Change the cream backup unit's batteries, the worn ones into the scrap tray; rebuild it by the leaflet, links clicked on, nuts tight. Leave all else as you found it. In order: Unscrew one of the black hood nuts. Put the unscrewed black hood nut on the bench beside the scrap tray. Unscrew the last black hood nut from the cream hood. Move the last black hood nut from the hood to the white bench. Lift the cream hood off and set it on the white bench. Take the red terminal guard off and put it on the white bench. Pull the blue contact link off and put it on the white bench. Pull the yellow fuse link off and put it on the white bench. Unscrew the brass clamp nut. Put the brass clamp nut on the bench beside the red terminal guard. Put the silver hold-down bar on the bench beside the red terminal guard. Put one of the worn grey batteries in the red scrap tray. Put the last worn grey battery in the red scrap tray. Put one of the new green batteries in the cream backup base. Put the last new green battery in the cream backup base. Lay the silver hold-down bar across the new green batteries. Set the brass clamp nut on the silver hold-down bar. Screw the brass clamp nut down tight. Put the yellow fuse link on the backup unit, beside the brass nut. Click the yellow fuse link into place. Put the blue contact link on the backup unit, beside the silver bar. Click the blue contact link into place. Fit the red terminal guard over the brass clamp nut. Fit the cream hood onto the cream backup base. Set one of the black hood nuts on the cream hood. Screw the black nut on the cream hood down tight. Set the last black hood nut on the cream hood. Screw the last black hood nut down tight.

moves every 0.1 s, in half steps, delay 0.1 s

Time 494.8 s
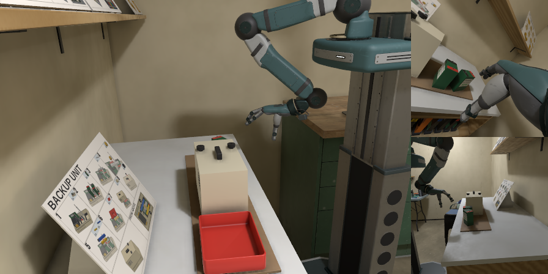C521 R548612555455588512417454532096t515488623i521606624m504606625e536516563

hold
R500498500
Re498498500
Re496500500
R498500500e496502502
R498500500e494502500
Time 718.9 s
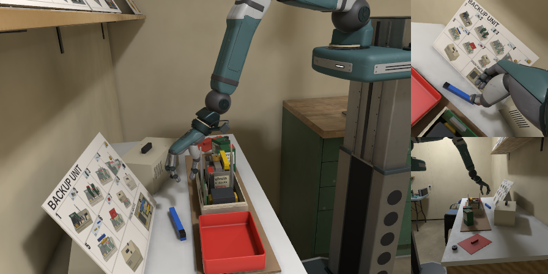C521 R480611465500599485404496474026t514526624i521567625m504567625e543484501

R556450589504506504500
R558458593504508504500
R560464597504510504500
R560470597504510504500
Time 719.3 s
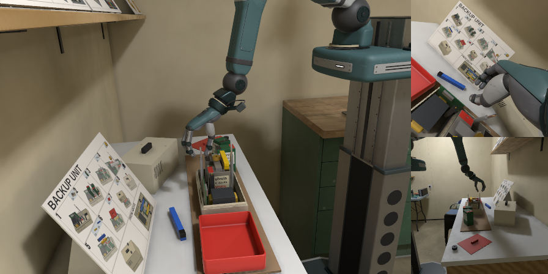C521 R492601483495599487403492478026t514526624i521567625m504567625e546469509

R560480599504510504500
R558494597504512504500
R552522587504512504500
R542546571504510502500
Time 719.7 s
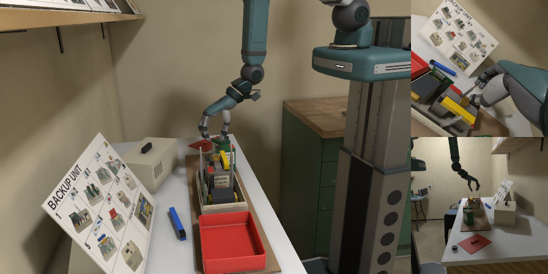C521 R504597502491599490402489485026t514526624i521567625m504567625e548461518

R525554545
R510544522502504500500
R504526508
hold
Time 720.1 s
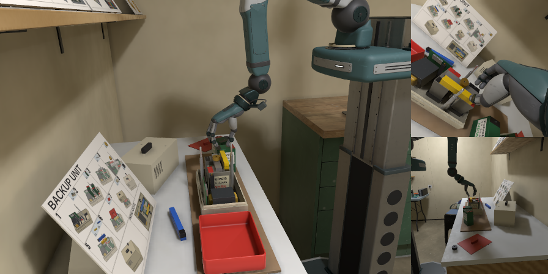C521 R508607510490599491401489489026t514526624i521567625m504567625e542469521

hold
hold
hold
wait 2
R500514500500500502500
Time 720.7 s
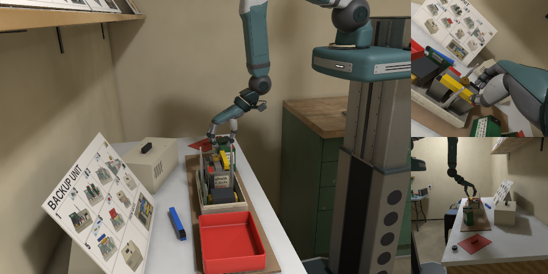C521 R508607510490599492401489489026t514526624i521567625m504567625e542470522

R502530500
R502538500
R502536500
R500522500
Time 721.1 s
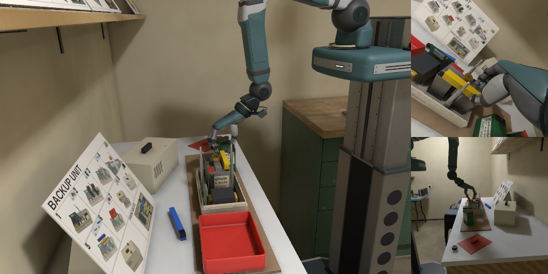C521 R509613510489599492401488489026t514526624i521567625m504567625e539475521

hold
hold
hold
Rt501505500i500496500m500496500
hold
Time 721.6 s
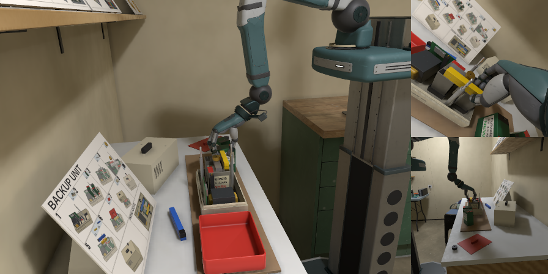C521 R509615510489599492401488489026t515527624i521567625m504567625e538478521

Rt500505500i500496500m500495500
Rt500504500i500496500m500495500
Rt500504500i500496500m500495500
Rt500499500i500496500m500495500
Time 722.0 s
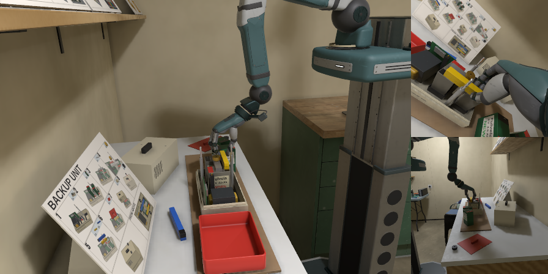C521 R509615510489599492401488489015t515532625i521562625m504561625e538478521

Rt500501500i500499500m500499500
Rt501511497i500495498m500497498
Rt502521493i500490496m501495497
Rt503527489i499485494m501492496
Rt503525490
Ri499485494m500491496
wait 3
R500494500
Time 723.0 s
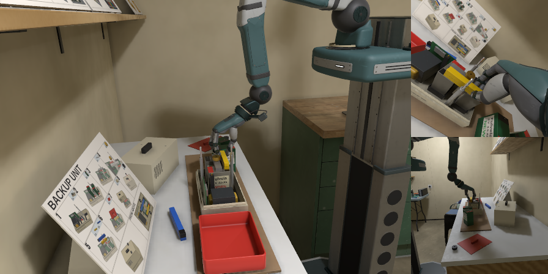C521 R509615510489599492401488489010t515534624i521560625m504560625e538478521

R500488500
R500482500
R502476500
R502480500
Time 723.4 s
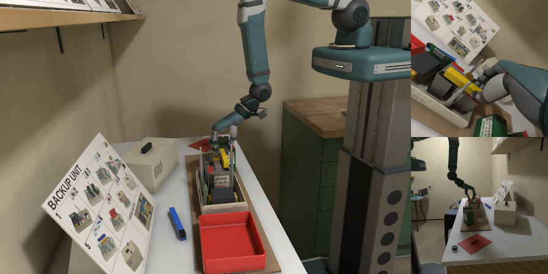C521 R509613510489599492401488489010t515534624i521560625m504560625e539477521

R498484500
R500486500
R500486500
hold
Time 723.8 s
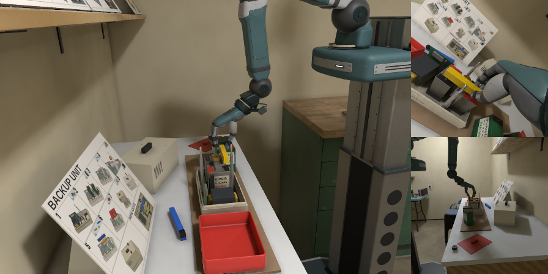C521 R509609510489599492401488489010t515534624i521560625m504560625e540473521

R500496500
hold
hold
R500482500t503523491i499486495
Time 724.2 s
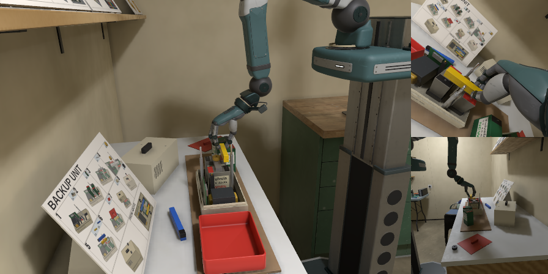C521 R509608510489599492401488489010t515534624i521560625m504560625e541472521

R500466506498502500500t502521492i499487495m500492497
R499460532498508500500t502519493i499489496m500493497
R497470562500516500500t502518493
R492486590500524500500t502517494i500490496
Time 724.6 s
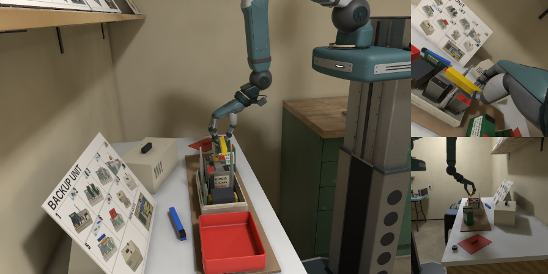C521 R508602514488599492401488493011t515534624i521560625m504560625e543467524

R486502606500528500500m501494498
R480512612500530500500t501516495i500490497
R474516615500528500500
R470518615502528500500
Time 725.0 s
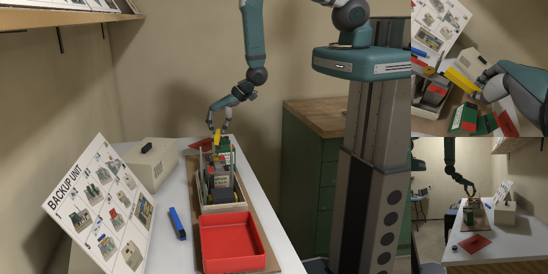C521 R505603535487599493401488512011t515534624i522560625m504560625e543466537

R464518615502526500500t501516495i499491497
R458520611500524500500
R454520609500522500500
R448520607500520500500
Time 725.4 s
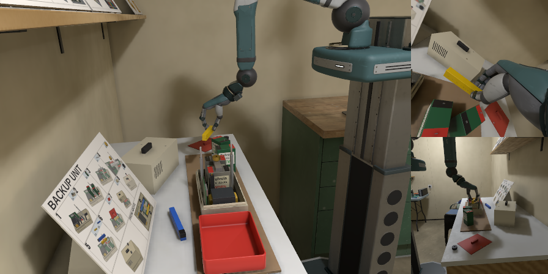C521 R497607557486599496405488530011t515534624i521560625m505560625e542470551

R444522603502518500500
R440528597500516500500
R436534593500514500500
R434540587502512500500
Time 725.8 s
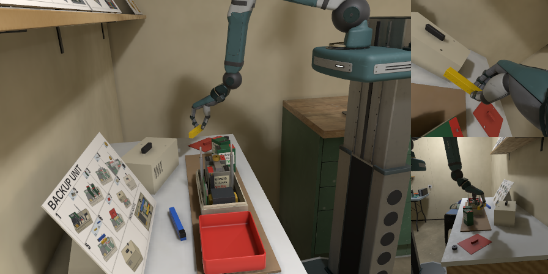C521 R485612577486599497410489541011t515534624i521560625m505560625e541477561

R432548581502508502500
R434560571502508502500
R437572561500506502500
R451582547
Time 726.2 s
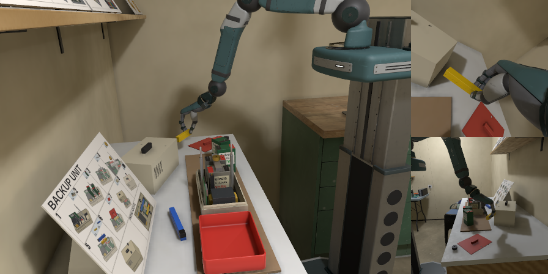C521 R472623592486599499412489547011t515534624i521560625m505560625e539491568

R465586533502502502500
R480572516
R492552504
R498526500500500502500
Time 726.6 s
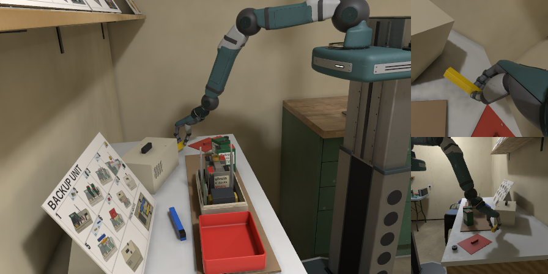C521 R465639598486599499413488548011t515534624i521560625m505560625e538512571

hold
hold
hold
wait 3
R502506498
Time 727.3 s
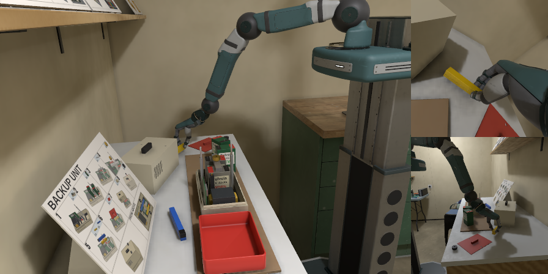C521 R465641598486599499413488548011t515534624i521560625m505560625e538516571

R502514498
R502518500
R500516500
Rt502515495
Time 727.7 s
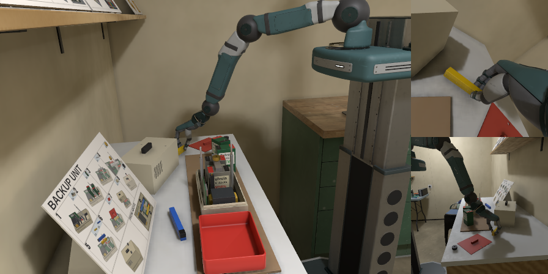C521 R465644598486599499413488548011t515534624i521560625m505560625e539518571

hold
hold
Rt501508498i500496499m500497499
Rt499500500i500499500m500501500
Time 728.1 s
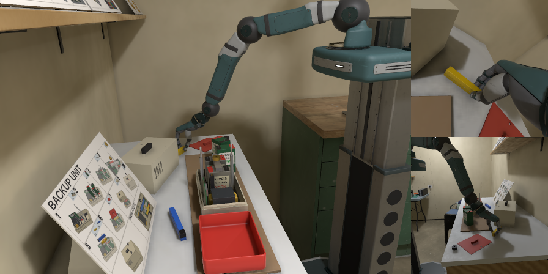C521 R465644598486599499413488548011t516534624i521560625m505560625e539519571

Rt500498500i500502500m500502500
Rt500496500i500504500m500504500
Rt500493500i500507500m500507500
Ri500506500m500505500
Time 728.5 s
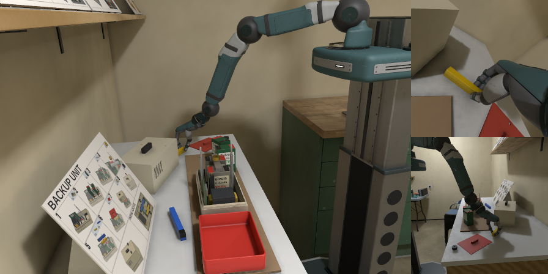C521 R465644598486599499413488548018t516530625i522563625m504563625e539519571

Rt500497500i500503500
hold
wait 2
R500492500
R502484500
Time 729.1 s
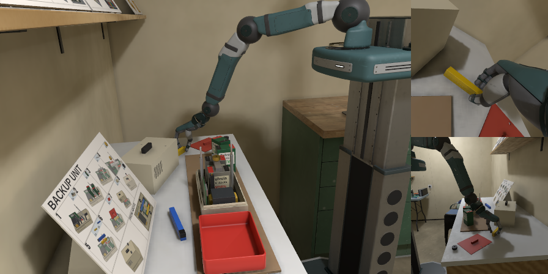C521 R465644598486599499413488548026t515526625i522567625m504567625e539519571

R500480500
R500482500
R500490500
hold
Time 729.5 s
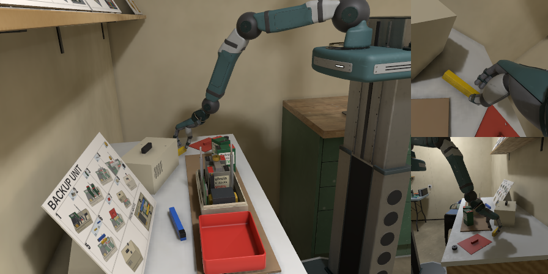C521 R465640598485599499413488548026t515526625i522567625m504567625e538515571

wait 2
Rt499496500i499506501m500497498
Rt500485502i498518503m500484486
Rt500472501i496529501m501479469
Rt500468498i495530497m502482459
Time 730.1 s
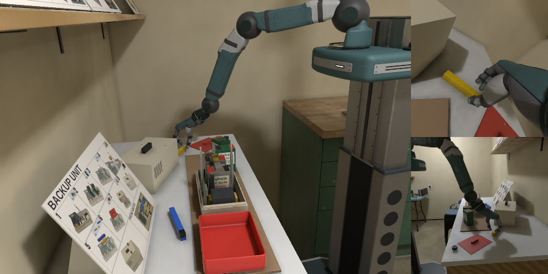C521 R465640598486599499413488548036t515517626i520580628m504556616e538515571

Rt500477496i496520495m502493466
Rt500488497m501498484
Rm500499494
Rm500500497
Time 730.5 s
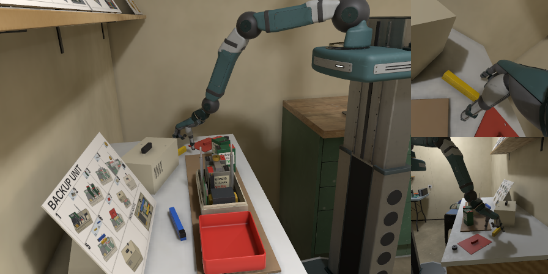C521 R465640598486599499413488548069t515488623i516602625m506543577e538515571

hold
R500496500
R500480498
R502460494t500505501i499494500
R510436478496500500500t500511501i499488500
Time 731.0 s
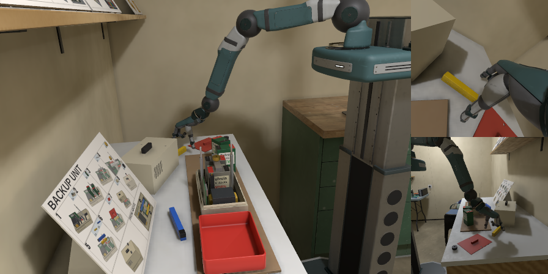C521 R465638598485599499413488548070t515488623i516602625m506544575e538513571

R519422458494500500500t500515501i500488500
R527424433490500500500t500513500i500489500
R534436413488500500500t500512500i500487500
R538452401486500502500t500513500i500488500
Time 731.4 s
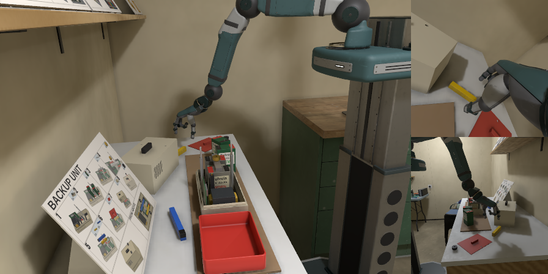C521 R470623588485599495413489549046t515504624i515587625m506544575e538497568

R542464395484500502500t500512500i500488500
R544474391484500500500t500511500i500490500
R542478389484498498500t500509500i500495500
R542482389484496498500t500498500
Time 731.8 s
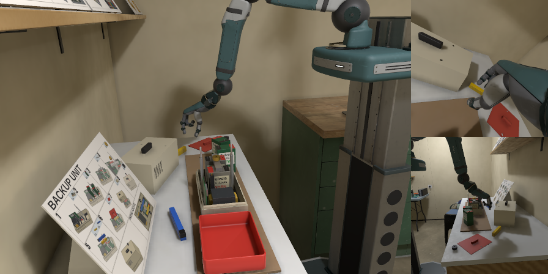C521 R478616567483597485413493550024t515519624i515572625m506544575e538484559

R542484387484496500500t501503499i501493499m500500499
R542484387486494500500t500504500i500498500
R542484387486494498500t500505500i500499500
R542484389484494496500t500501500i500499500
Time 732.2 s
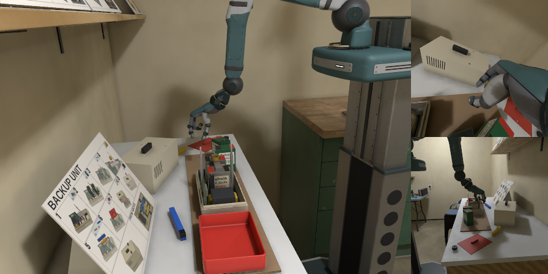C521 R487612545484595475412498547018t515522624i515568625m506544574e538478547

R542484387484492496500t500506499i501492499m500500499
R542484387486492496500t500503500i500497500m499500500
R542482389486490496500t499500500i500503500m500500501
R540484391486490496500t500498501i499505501m500500501
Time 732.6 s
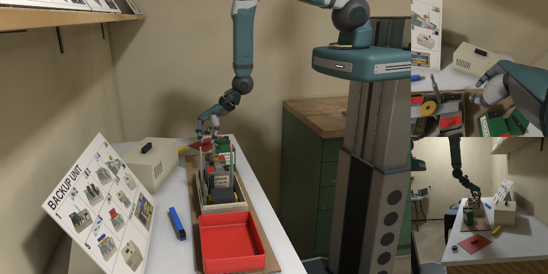C521 R496609523488593464410504543012t515526624i516564625m506544573e539473534

R538486399488490496500
R530488421490492496500
R521492446
R511496470496498498500
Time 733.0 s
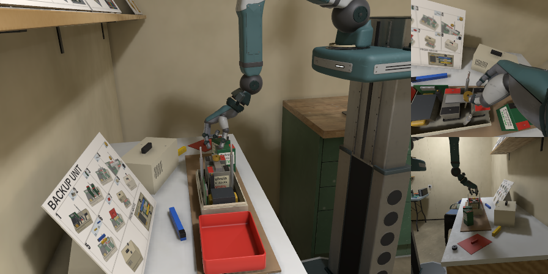C521 R503606505492590457407509537017t515524625i515569626m506544574e542470522

hold
hold
hold
hold
hold
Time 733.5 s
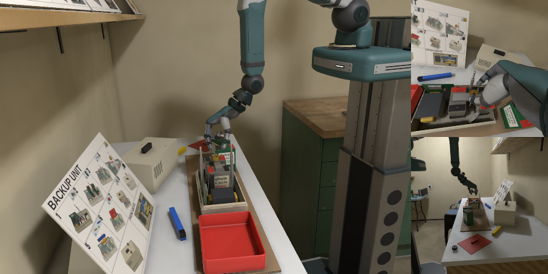C521 R503606502493589456407511536017t515524625i515569626m506544574e543469520

hold
R498512500
R498522498
R498532500
R500534500
R500532500
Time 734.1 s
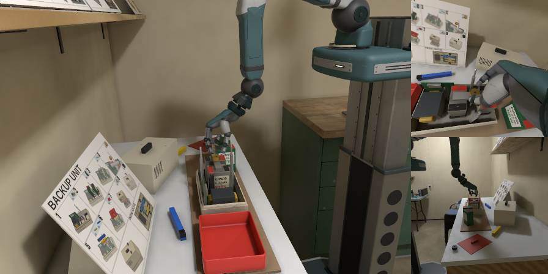C521 R503609502493589456407511536017t515524625i515569626m506544574e541473519

R500526500
R500516500
hold
hold
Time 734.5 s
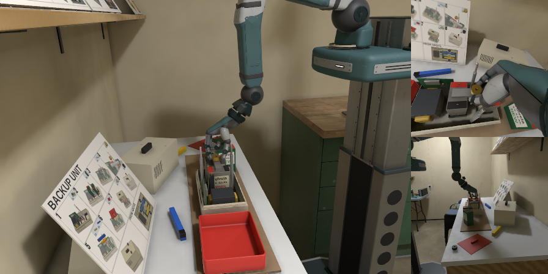C521 R503615502493589456407511536017t515524625i515569626m506544574e539478519

R500498502
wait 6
Rt500507500i500493500
hold
Rt500507500i501493500
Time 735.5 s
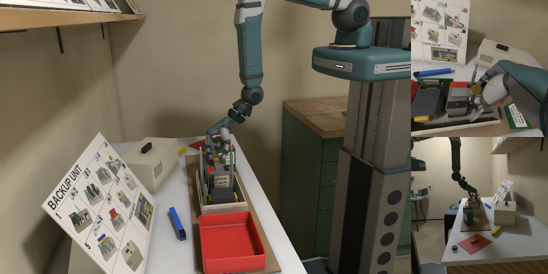C521 R503615502493589456407511536015t515526625i515567626m506544574e539478519

Rt500502499i501495499
Rt501515495i502484494m500500498
Rt503527489i505472488m500500497
Rt504535485i507465483m500500497
Rm500500497
Rm500500497
Rm500500497
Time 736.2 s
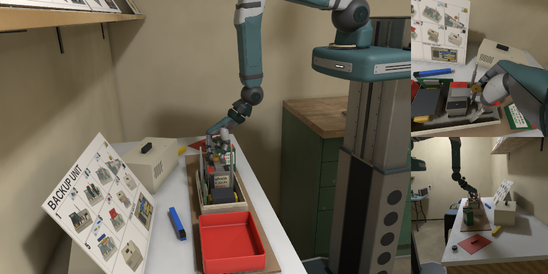C521 R503615502493589456407510536008t515531624i515563625m506544571e539478519

Rt505534485m500500497
R502498500502498500500
R502498500506494498500m500500497
R500498498510488498500
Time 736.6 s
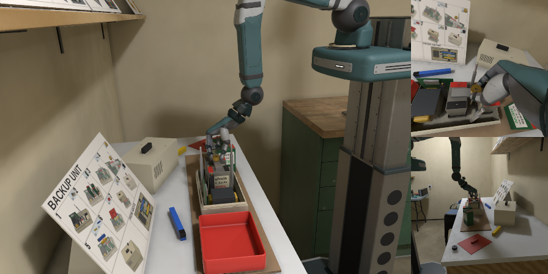C521 R503615502493590456407510535008t515531624i515563625m507544567e539478519

R500496498514484498500m500500497
R500496498516478498500
R500496496518476500500
R500496496520474500500t502534485m500501499
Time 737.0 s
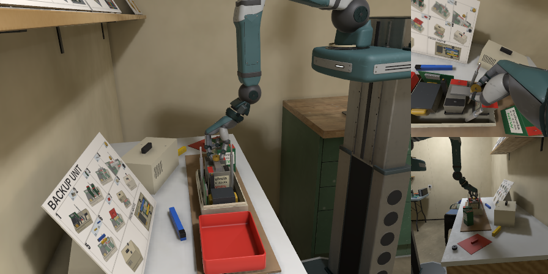C521 R503615502499593464404509526008t517531624i515563625m507544564e539477519

R500496496520472502500
R500496494518472502500
R500496494518472504500
R502496494518472504500t498533485
